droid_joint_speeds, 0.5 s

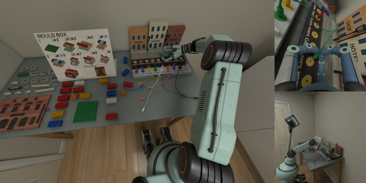R joints 25 47 64 67 81 -47, 632 -60 62, 30 82 -50, 95 -20 24, 5, tips 0 -12 131, 6 7 130, -7 8 130. Torso joints 139. Base. Camera 51 202 552, 49 -6 -87, -12 -99 0

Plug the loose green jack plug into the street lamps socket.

[0.01, 0.00, 0.03, 0.00, 0.00, -0.03, 1.00, 0.000, 0.000, 0.000, 0.000, 0.000, 0.000, 0.000, 0.000, 0.000, 0.000, 0.000, 0.000, 0.000]
